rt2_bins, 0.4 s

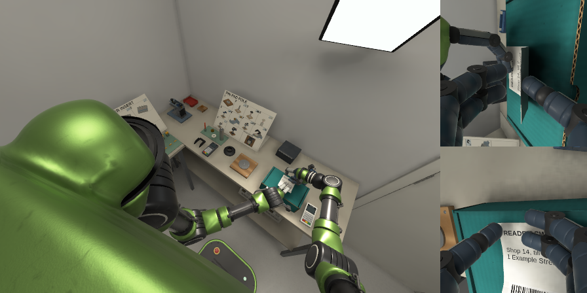R 667 2 103, 21 40 -89, -1 -91 -41, 20, tips 0 -20 145, 12 19 147, -12 15 145. L 571 -11 121, 88 -19 -42, -41 9 -91, 14, tips 0 17 145, 12 -15 146, -12 -14 146. Base. Camera 89 47 929, 47 39 -79, 64 -77 0

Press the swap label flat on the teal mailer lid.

0 128 128 128 128 128 128 192 128 128 128 128 128 128 128 132 128 119 128 129 128 128 128 214 128 129 128 128 128 128 128 127 129 128 128 128
